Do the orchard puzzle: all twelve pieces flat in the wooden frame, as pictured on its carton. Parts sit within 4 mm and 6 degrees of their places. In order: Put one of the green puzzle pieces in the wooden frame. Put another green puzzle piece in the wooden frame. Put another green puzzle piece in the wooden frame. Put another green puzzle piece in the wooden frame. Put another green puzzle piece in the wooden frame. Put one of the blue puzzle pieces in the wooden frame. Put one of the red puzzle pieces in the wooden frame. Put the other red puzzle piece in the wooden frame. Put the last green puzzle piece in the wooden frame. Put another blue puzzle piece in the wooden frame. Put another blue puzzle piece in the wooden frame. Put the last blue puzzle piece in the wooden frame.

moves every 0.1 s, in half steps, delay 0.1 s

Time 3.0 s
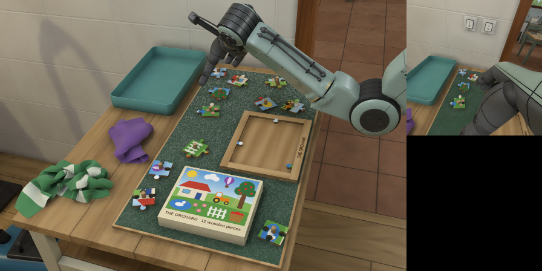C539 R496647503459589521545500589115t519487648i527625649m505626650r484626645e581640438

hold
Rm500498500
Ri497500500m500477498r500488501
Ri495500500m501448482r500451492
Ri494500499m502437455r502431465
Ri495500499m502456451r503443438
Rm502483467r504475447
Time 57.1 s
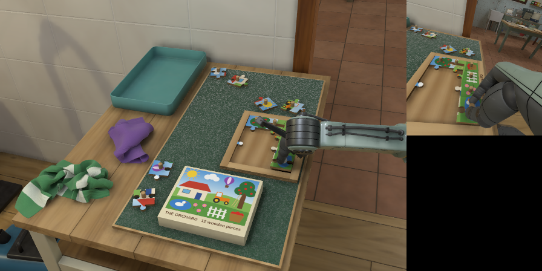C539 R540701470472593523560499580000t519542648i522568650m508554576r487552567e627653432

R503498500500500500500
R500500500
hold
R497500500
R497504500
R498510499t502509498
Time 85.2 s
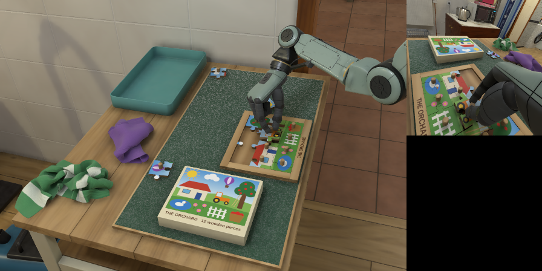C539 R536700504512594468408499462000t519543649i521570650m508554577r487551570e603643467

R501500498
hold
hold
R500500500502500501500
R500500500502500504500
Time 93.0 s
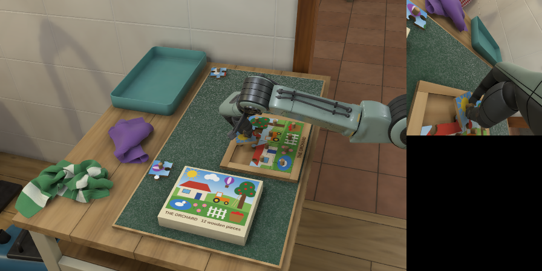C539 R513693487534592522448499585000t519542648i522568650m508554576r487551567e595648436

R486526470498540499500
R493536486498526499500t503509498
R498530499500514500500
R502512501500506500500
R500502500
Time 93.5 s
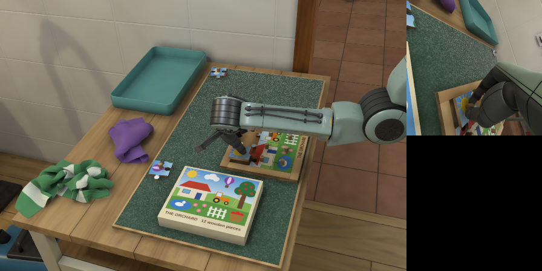C539 R511700481539591512474499596000t520542648i522567650m508554576r487551567e586644436

hold
hold
R501500498501502498500
R501502496504504495500
R500504494504504495500
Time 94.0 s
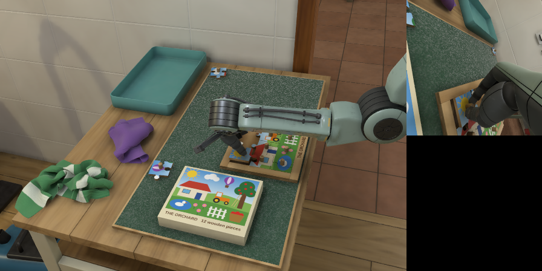C539 R511700481541590512475498597000t520542649i522567650m508554576r487551567e584643436

R500508497
R500512500
R500512500
R501510498
R501508498
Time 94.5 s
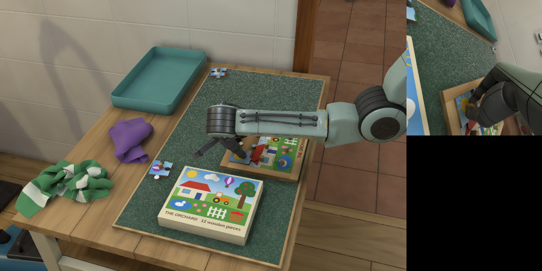C539 R511703480542590512476498597000t520542649i522567650m508554576r487551567e583643436

hold
hold
R500500500i501490497
Rt502505499i501495499
Rt500499500i501500500
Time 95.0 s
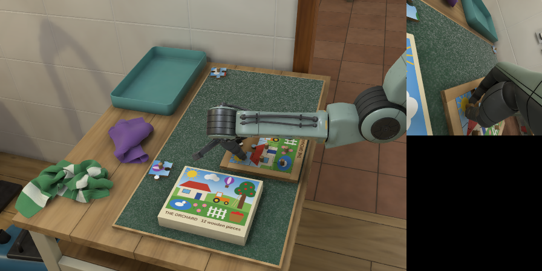C539 R511703480542590512476498597000t520541649i522568651m508554576r487551567e583643436

Ri500501500
Rt500499500
R500498500i499501500
R500492500t500499500i500501500
R500472500499500504500t500495500i499506499m500500501r500499501
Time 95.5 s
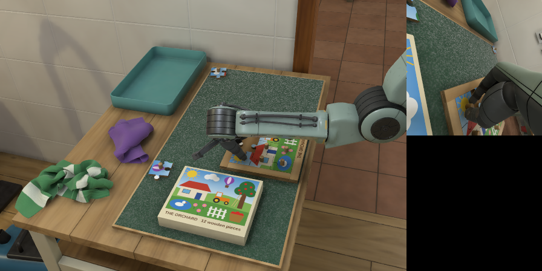C539 R511703480542590512476498597004t520540649i522570651m508554576r487551567e583643436

R496452499498500509500t500492500i499510499m500499506r500498506
R477442499496502517500t500492500i498510500m500499504r500498509
R456442496492504528500t500496500i499506500m500499508r500498508
R433462495491506532500t500499500m500501505r500499506
R419484494491506535500m500502505
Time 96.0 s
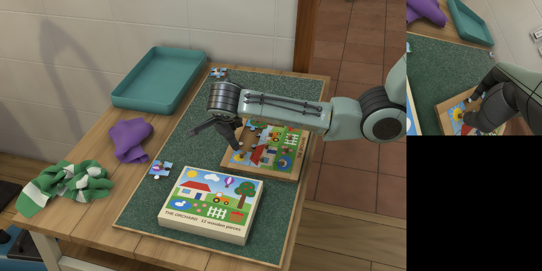C539 R501690479523597506479499598017t519531649i520581650m508553584r487548577e583643437

R413496491493504536500m500500503
R413498491492504538500m499500502r500500501
R416500491493506539500m499500502
R414500493493506539500m500500502
R413502491493506539500
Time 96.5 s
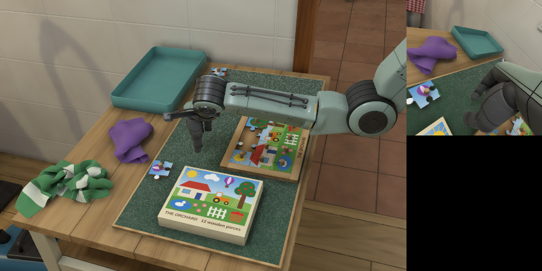C539 R475689477489599499485500599017t519531649i520581650m508553588r487548579e576639438

R416506491493506539500m500499501
R426522492496504536500m500499501
R440538493497504531500
R464550496496502523500
R484550497498502514500
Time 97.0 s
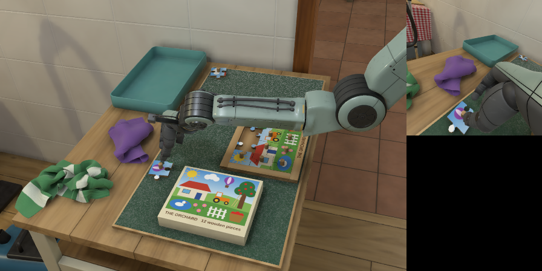C539 R456696475461592495489501599016t519531649i520581650m508552590r487548579e571636438

R496534499501502508500
hold
hold
R501500498
R500502500t500502500i500498500
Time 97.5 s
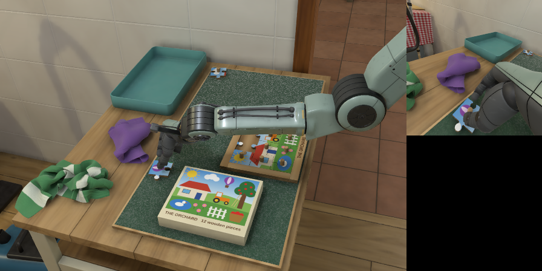C539 R455700474457590495490500599016t519531649i520581650m508552590r487548579e571636438

R500510500t500506500i500495500
R500516497
R500518497t500505500i500495500
R500516500t500505500i501495500
R502510501t500505500i501495500
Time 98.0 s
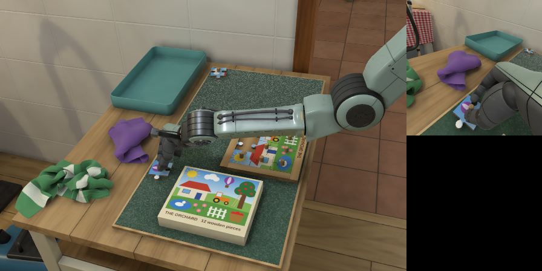C539 R455704474457590495489500599006t520539649i521574650m508552590r487548579e570635438

Rt500505500i501495500
Rt500505500i500495500
Rt500500499i500497500
Rt500504499i500496499m500500499
Rt500508497i501493497m500500497r500501497
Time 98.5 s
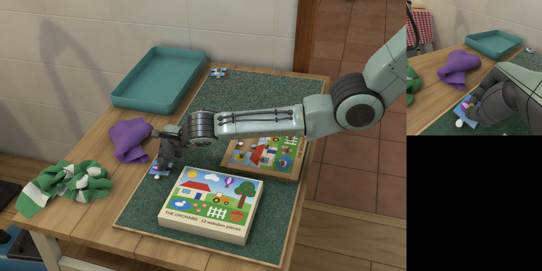C539 R455705474457590495489500599000t519542649i521570651m508552589r487548579e570635438

Rt501511497i502491497m500499496r500500496
Rm500500496
R500494500t502510497i502490497m500500496r500500497
R500474500m500500496r500500497
R503450500m500500496r500500497
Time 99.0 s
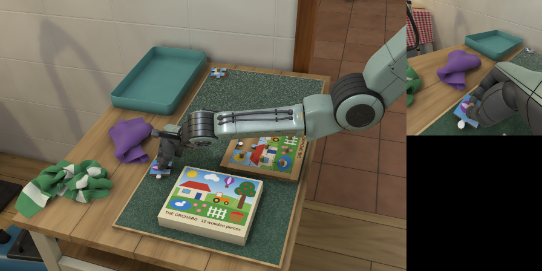C539 R455702474457590495490500599000t519544648i522569650m508552583r487548574e571636438

R518434507500502500500m500500496r500501497
R535430517500504500500m500500496r500501497
R561450531500504500500
R578474541500504500500m500501497r500501497
R590492545500506500500
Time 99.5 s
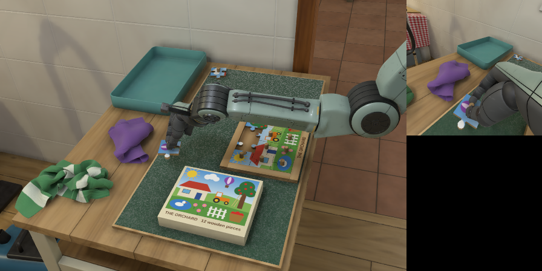C539 R468688480457590497493500600000t519544648i522569650m508553577r487550569e583643438

R590498545500506500500
R590502545500506500500m500501499r500502499
R590502545
R590502545500504497500
R589500544500506497500
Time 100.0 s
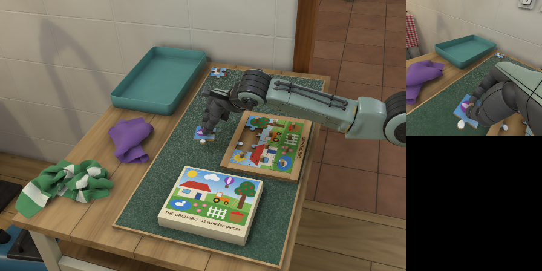C539 R493687493457590498497500600000t519544648i522569650m508554576r487552567e604650439

R589500544500506500500
R589502544500506500500
R587508543500506500500
R580516539501506498500
R561532531501504498500
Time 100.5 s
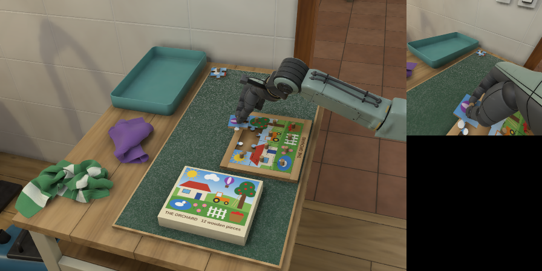C539 R517689505457590500502501600000t519544648i522569650m508554576r487552567e620653435

R540546521501504498500
R521550510
R506544502500504500500
R500526500
R498508499
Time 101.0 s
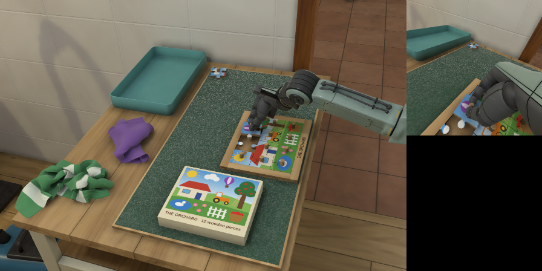C539 R522700508457590502505501600000t519544648i522569650m508554576r487552567e624653433

Rt503509498
hold
hold
R500500497503510500500
R501502496503520500500
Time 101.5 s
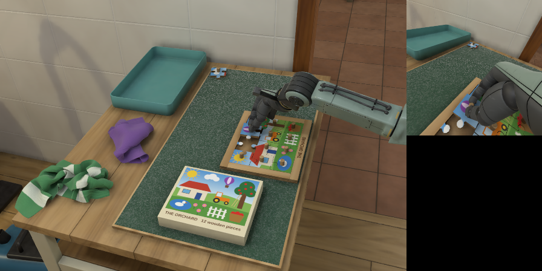C539 R522700507458590504508500600000t520543649i522569650m508554576r487552567e624653433

R500506497502514501500
R498510499
R500512500
R502512501
R500500500
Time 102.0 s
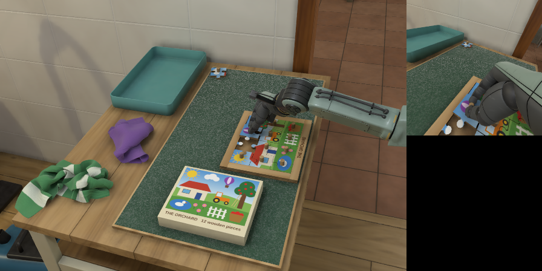C539 R522702507457590507514499599000t521543649i522569650m508554576r487552567e623653434

hold
hold
R500500500
hold
hold
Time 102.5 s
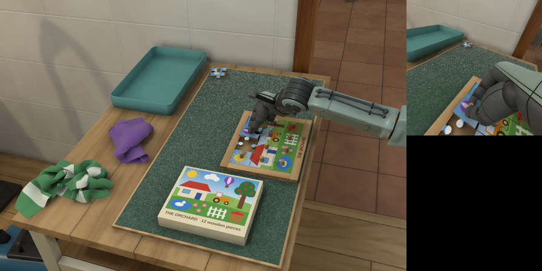C539 R522701507457590507515499599000t521543649i522569650m508554576r487552567e623653434

R500498500
R500496500
R502492501501496498500
R502490501501494498500
R502494501500496500500
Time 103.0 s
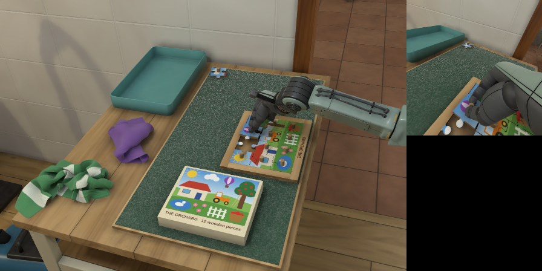C539 R523700507458590506512499599000t521543649i522569650m508554576r487552567e623653433

R500498500
hold
hold
R500500500500498500500
R502500501498496499500
R502504501498494499500
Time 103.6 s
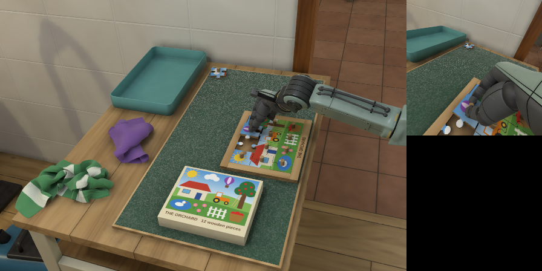C539 R523700507458590505510499599000t521543649i522569650m508554576r487552567e624653433

R500508500
R500510500
R500510500
R500510500
R502512501
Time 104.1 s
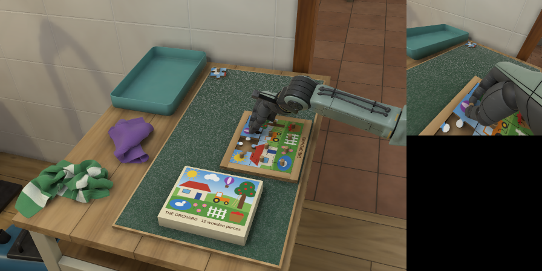C539 R523702507458591504508499600000t521543649i522569650m508554576r487552567e624653433

R502508501
hold
hold
R500502500t501506498i500494498
Rt500502500i500499500
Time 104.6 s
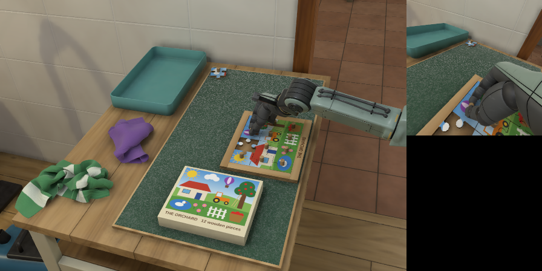C539 R523703507458591504508499600000t521543649i522569650m508554576r487552567e624653433

Rt500499500i500501500
R500500500
Rt500499500i500501500
R500494500t500499500
R500472503t500496500i500504500
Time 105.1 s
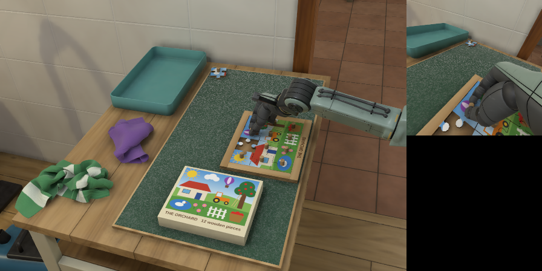C539 R523703507458591504508499600003t520541649i522571651m508554576r487552567e624653433

R498450509t500493500i499507500m500499505r500498504
R491440532500502500500t499491500i498509500r500497507
R485438558500504500500m500499509r500497508
R481446578500504500500m500500505r500499507
R480454591500504500500m500501504r500500505
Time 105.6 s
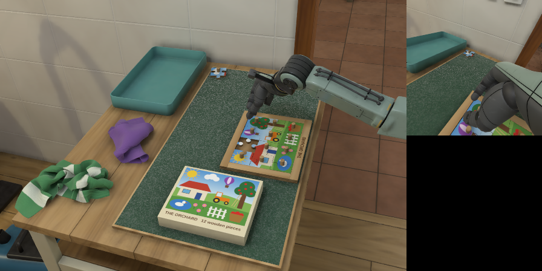C539 R520688519458591505510499599016t520532649i520581651m508553584r487548576e616652439

R479456595500504500500m500500503r500500503
R478456594499506502500m500500503
R478456594
R478458594502504501500m500500502
R478458594502506501500
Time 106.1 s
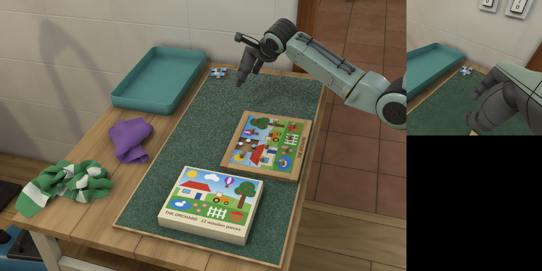C539 R514676546457590506514501599017t520531649i520581651m508553588r487548579e600646456

R481458594502506501500m499500502
R479458592502504501500
R479458592502504501500m500500501
R478456594502506501500
R478458594502506501500
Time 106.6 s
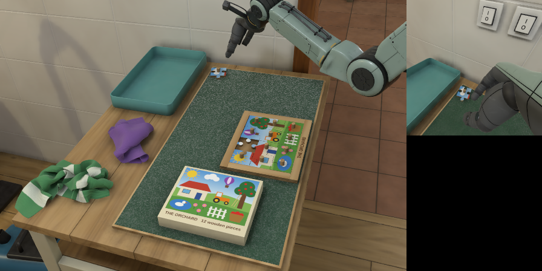C539 R508664572457590508519501598017t520531649i520581651m508553590r487548579e587634475

R478458594502506501500
R479458592
R480460585502504501500
R482466577502504501500
R484470565503504500500
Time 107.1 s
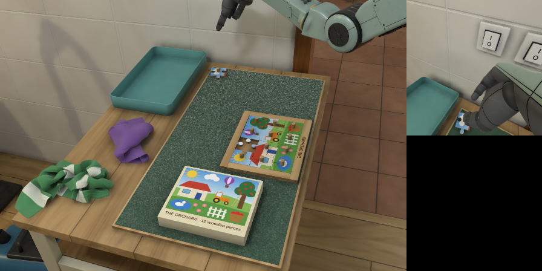C539 R502654597456589509522501598017t520531649i520581651m508553590r487548579e577614494

R487476552
R492486528
hold
hold
hold
